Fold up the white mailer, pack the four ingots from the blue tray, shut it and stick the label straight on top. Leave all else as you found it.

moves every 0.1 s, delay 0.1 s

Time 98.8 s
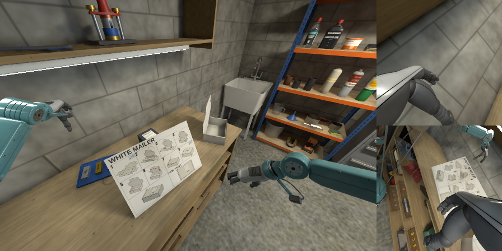C537 R557629317504598521402501518067t516506624i521587625m504588625e623555256 L364579365481591537542542420096t515512623i521394624m504394626e380578262 E512537

hold
hold
hold
hold
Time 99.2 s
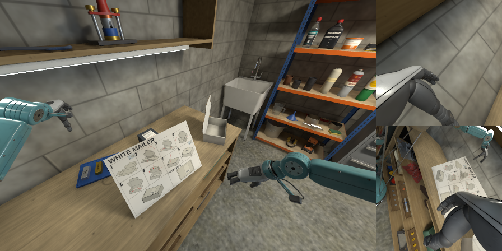C537 R557629317504598521402500518067t516506624i521587625m504588625e623555256 L364579365480591537542542420096t515512623i521394624m504394626e380578262 E512537

hold
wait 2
L496520496496500499500
L492541492492501499500
L491550490490501498500
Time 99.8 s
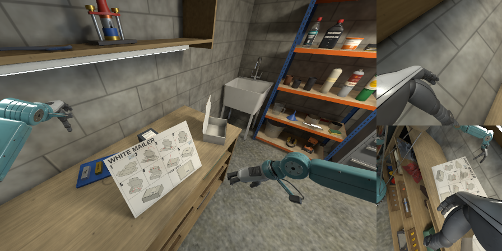C537 R557629317504598521402500518067t516506624i521587625m504588625e623555256 L363582365481592535542540419096t515512623i521394624m504394626e380579262 E512537

L491549490489501498500
L491549490489501498500
L491549490490501499500
L491550489490501498500
